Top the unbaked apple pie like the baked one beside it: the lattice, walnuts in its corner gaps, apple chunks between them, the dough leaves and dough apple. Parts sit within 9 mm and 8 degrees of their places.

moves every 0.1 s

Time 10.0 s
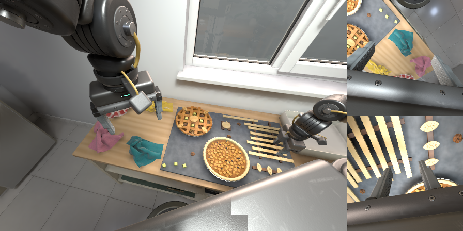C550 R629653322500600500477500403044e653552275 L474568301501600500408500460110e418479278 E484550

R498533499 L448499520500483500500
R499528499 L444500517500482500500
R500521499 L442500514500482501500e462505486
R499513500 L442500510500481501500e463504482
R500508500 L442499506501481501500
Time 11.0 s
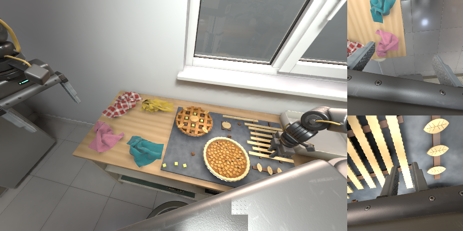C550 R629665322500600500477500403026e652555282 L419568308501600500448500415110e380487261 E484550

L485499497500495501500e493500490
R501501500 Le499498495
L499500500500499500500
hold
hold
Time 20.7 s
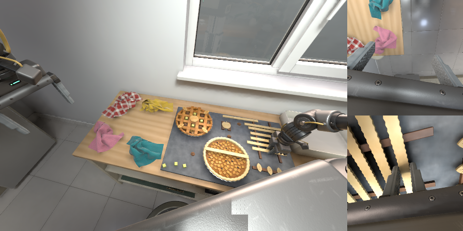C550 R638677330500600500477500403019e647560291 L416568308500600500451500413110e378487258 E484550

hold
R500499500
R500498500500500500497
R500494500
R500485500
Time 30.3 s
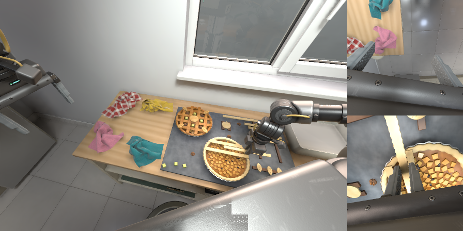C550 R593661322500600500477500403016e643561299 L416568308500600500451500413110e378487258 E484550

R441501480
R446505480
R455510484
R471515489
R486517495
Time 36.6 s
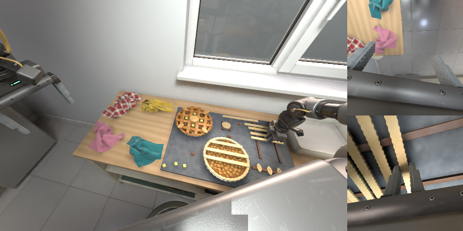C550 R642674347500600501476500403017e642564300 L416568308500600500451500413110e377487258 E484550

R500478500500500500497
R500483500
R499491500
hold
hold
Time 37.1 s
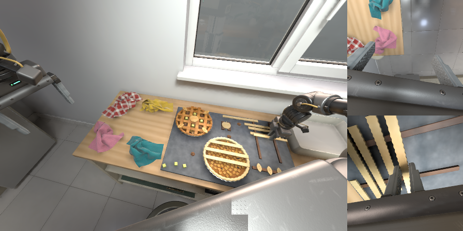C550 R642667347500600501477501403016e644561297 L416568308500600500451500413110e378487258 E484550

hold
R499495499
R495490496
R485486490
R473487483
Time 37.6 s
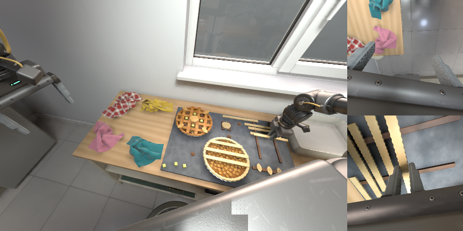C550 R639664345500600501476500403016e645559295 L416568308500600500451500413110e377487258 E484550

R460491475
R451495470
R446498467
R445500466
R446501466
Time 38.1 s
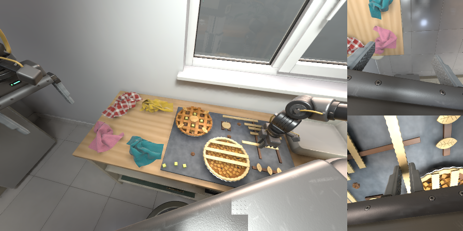C550 R614661330500600501476501403016e647558292 L416568308500600500451500413110e378487258 E484550

R445500466e491506517
R445500466
R444500466
R445501465
R446501467
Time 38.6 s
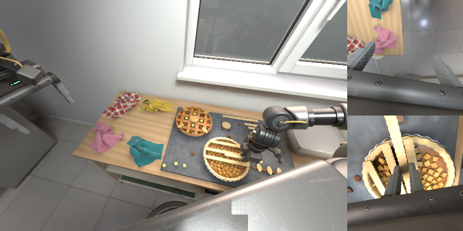C550 R585662312500600501477501403016e639564305 L416568308500600500451500413110e378487258 E484550

R451505470e457525546
R459510474499500500500
R473515483
R487517492
R496515497
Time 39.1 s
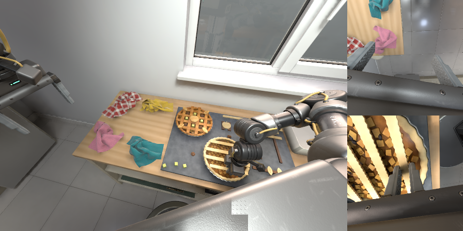C550 R567667301500600500477500403016e622577321 L416568308500600500451500413110e378487258 E484550

R500510499
R500506500
R500504500500500500510
hold
hold
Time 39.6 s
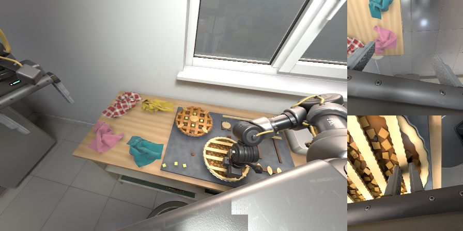C550 R567671301500600500477500403016e621579320 L416568308500600500451500413110e378487258 E484550

hold
R500500500
hold
hold
R500495500
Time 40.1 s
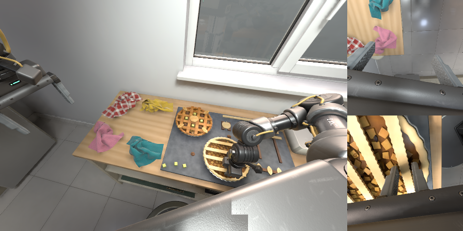C550 R567671301500600500477500403026e621579320 L416568308500600500451500413110e378487258 E484550

R502489501
R508482505
R516479512
R529483523
R541490532
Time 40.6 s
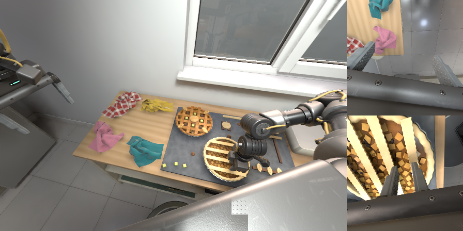C550 R574662306500600500477500403026e629570315 L416568308500600500451500413110e378487258 E484550

R549495537
R550498539
R550500540
R550500540
R550500540
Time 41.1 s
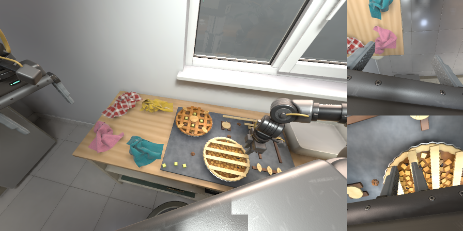C550 R600661327500600500477500403026e643560298 L416568308500600500451500413110e378487258 E484550

R549500539
R550500539
R550500539
R547501538e494499511
R543502535
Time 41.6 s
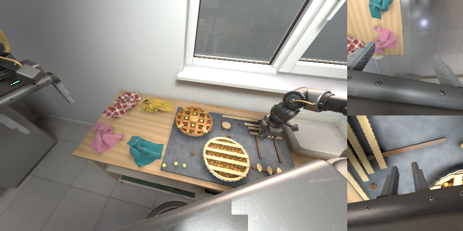C550 R626662347499600500477500403026e643559299 L416568308500600500451500413110e377487258 E484550

R535504529
R525508520
R515509511
R507508505
R502505502
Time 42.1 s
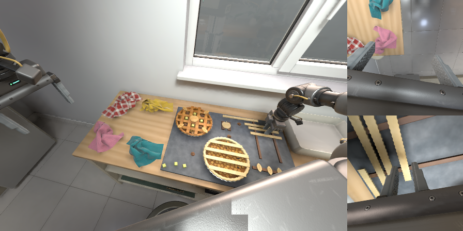C550 R638665356500600500477500403026e639562305 L416568308500600500451500413110e377487258 E484550

hold
hold
hold
R504501500
R510503499
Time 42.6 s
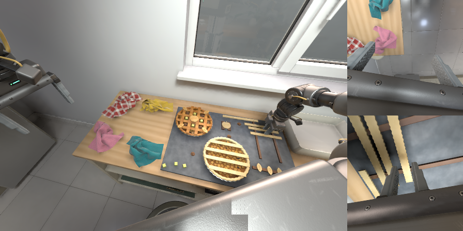C550 R639666357500600500477500403026e639562305 L416568308500600500451500413110e378487258 E484550

R516511498
R517519498
R511522499
R504519500
R501514500
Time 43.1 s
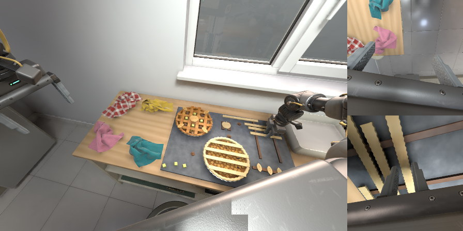C550 R645675356500600500477500403026e636567307 L416568308500600500451500413110e377487258 E484550

R500509499500500500497
R499505500
R500503500
R500501500
hold
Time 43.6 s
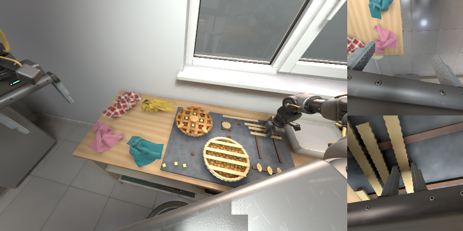C550 R645677356500600500477500403023e635569308 L416568308500600500451500413110e378487258 E484550

R500500500500500500497
hold
R500500500500500500497
hold
R500499500
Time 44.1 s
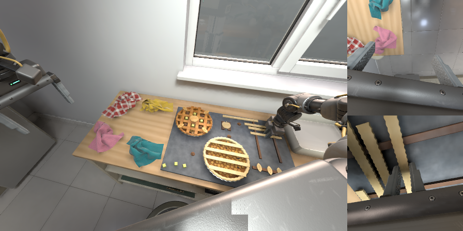C550 R645677356500600500477500403018e635569308 L416568308500600500451500413110e378487258 E484550

R500497500500500500497
R500493500
R500485499
R500479499
R500478500500500500497
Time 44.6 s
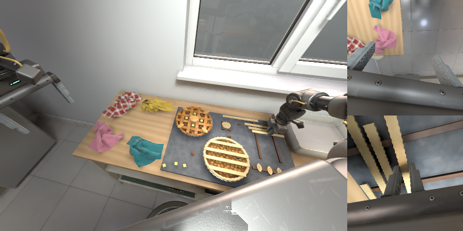C550 R645670356500600500477500403016e637566306 L416568308500600500451500413110e378487258 E484550

R499483500
R499491500
R500497500
hold
hold
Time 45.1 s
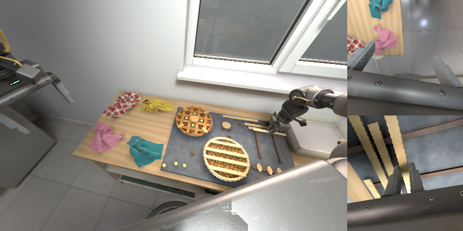C550 R645667356500600500477500403016e639563305 L416568308500600500451500413110e378487258 E484550

R499495499500499500500
R496490497500497500500
R489487491500490500500
R479487484500483500500
R471490478500476500500
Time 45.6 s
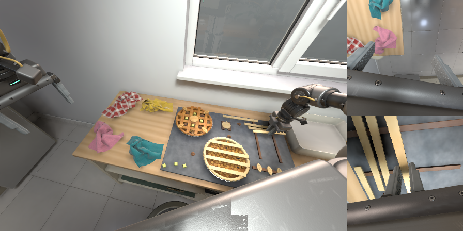C550 R639662351500600500494500400016e642560301 L416568308500600500451500413110e378487258 E484550

R464495473500471500500
R460498470500468500500
R460500470500467500500
R460500469500466501500
R459500470499466501500
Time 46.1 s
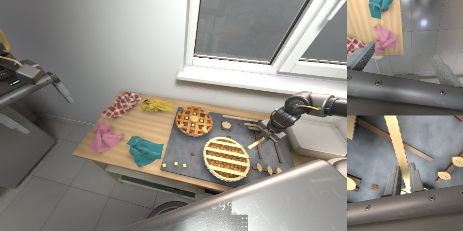C550 R618661336500600501551500414016e646558294 L416568308500600500451500413110e378487258 E484550

R459500470499467500500
R460500470500467500500e497499507
R459501469500466501500e494502509
R460501471500467501500e493505512
R465505473499471500500
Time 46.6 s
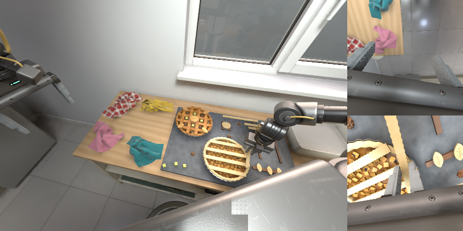C550 R597662321500600500591500459016e644559297 L416568308500600500451500413110e378487258 E484550

R470507478500476500500
R481512486500485500500
R491515493500493500500
R498513498
R500509499
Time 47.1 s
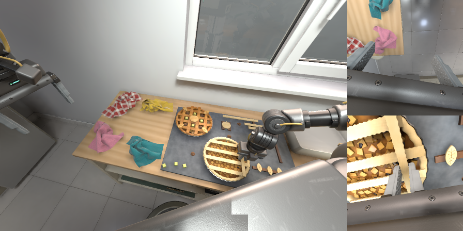C550 R590668315501600500597500477016e640564303 L416568308500600500451500413110e378487258 E484550

R500505500500500501500
R500503500500500501510
R500502500500500500500
hold
hold
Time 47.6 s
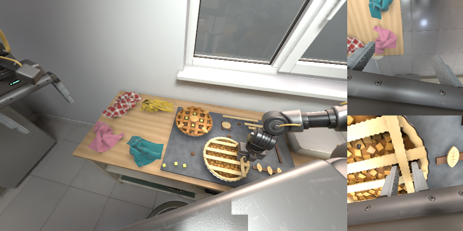C550 R590669315500600500597500477026e640565304 L416568308500600500451500413110e378487258 E484550

hold
hold
R500495500
R501490501
R505484505500505500500
R511482511500511500500
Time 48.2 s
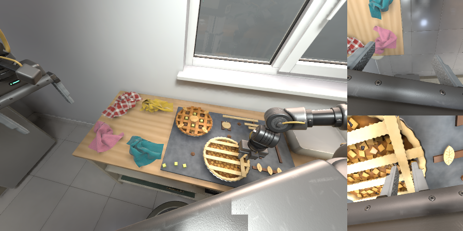C550 R592664317500600501596500473026e641563302 L416568308500600500451500413110e378487258 E484550

R520485521500519500500
R528491530500526500500
R533496535499530500500
R535498538500532500500
R534500537500532500500
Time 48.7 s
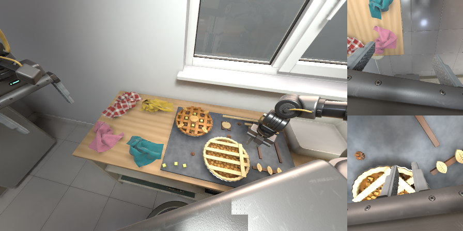C550 R607661333500600500571500430026e644559298 L416568308500600500451500413110e377487258 E484550

R534500537500532500500
R534500537500533500500
R534500537500533499500
R535500537500532499500e490500516
R534500537501532499500
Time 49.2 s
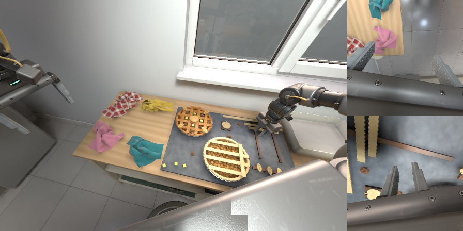C550 R626661353499600500519500402026e641560303 L416568308500600500451500413110e377487258 E484550

R532501535501530499500
R529503530500527500500
R523505525500522500500
R517508518500516499500
R510509510500509499500
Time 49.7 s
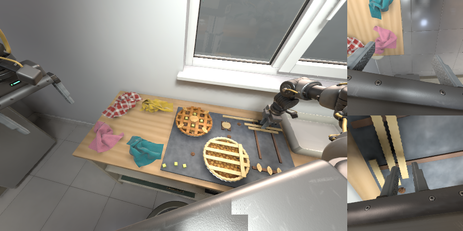C550 R637664365499600500480500402026e633564313 L416568308500600500451500413110e377487258 E484550

R505507505501504499500
R501504502
hold
hold
hold
R505500496
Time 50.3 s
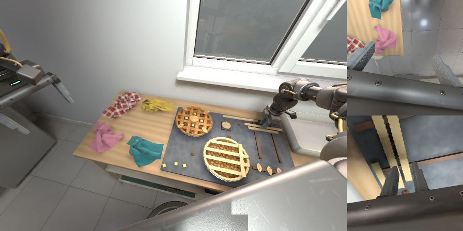C550 R638666367500600501477501403026e632565314 L416568308500600500451500413110e377487258 E484550

R509502492
R514510488
R515518487
R511519491
R504516496
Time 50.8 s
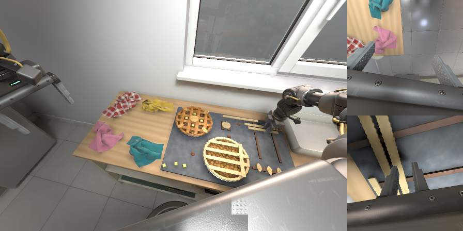C550 R644672362500600500477500403026e633568312 L416568308500600500451500413110e377487258 E484550

R500511500
R499508500
R500505500
R500503499
hold
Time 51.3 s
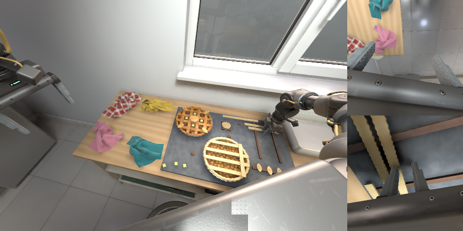C550 R645676362500600501477501403026e632570312 L416568308500600500451500413110e378487258 E484550

R499500498
R499500496
R499500494
R499500495
R499500496
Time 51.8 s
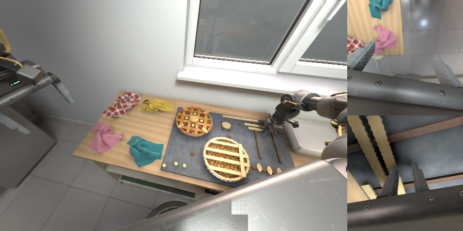C550 R644676360500600501477501403026e634570310 L416568308500600500451500413110e378487258 E484550

R500497498
R500495500
R501493507
R502493511
R502495511
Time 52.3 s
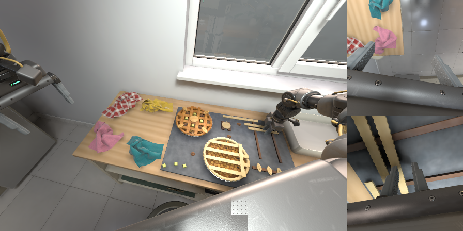C550 R645673362500600501477501403026e633569312 L416568308500600500451500413110e377487258 E484550

R502498508499500500500
hold
R500500501
hold
hold
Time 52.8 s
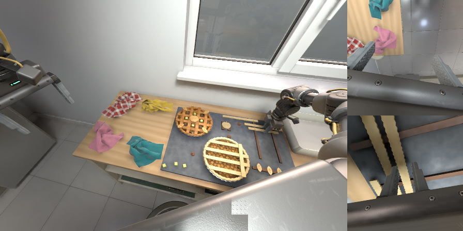C550 R645673364500600500477500403026e631570314 L416568308500600500451500413110e377487258 E484550

R499500496
R499501493
R499503493
R499505495
R499506497
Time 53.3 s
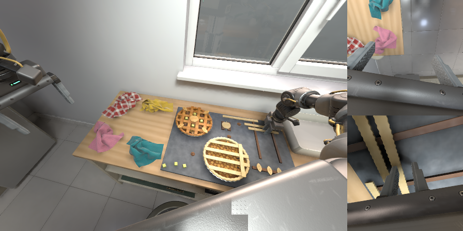C550 R644674361500600500477500403026e632569312 L416568308500600500451500413110e377487258 E484550

R500505499
R500504500500499500500
hold
R500501500
hold
hold
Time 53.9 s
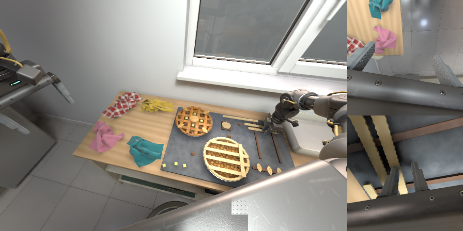C550 R645676361500600500478500402026e632570312 L416568308500600500451500413110e378487258 E484550

hold
R499501500
R499501499
R499501498
R499501496
R499501494
R499501494
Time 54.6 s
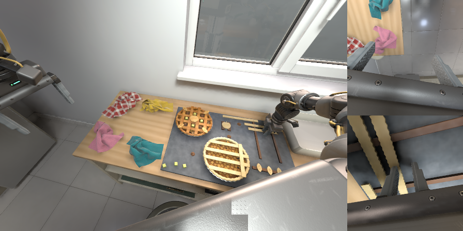C550 R644676360500600500478500402026e633570311 L416568308500600500451500413110e378487258 E484550

R499501496
R500498498
R500495500
R501493507
R502492512
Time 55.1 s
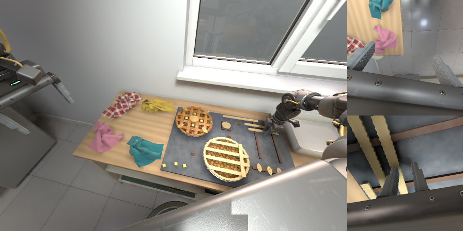C550 R644674360500600500478500402026e634569310 L416568308500600500451500413110e377487258 E484550

R502495512
R502498509
hold
R500500501
R500500500
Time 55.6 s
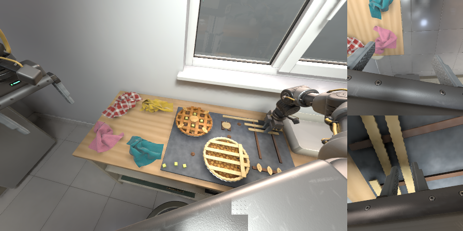C550 R645673364500600500478500402026e631570314 L416568308500600500451500413110e378487258 E484550

hold
hold
R499504500
R499507501500499500500
R499508501
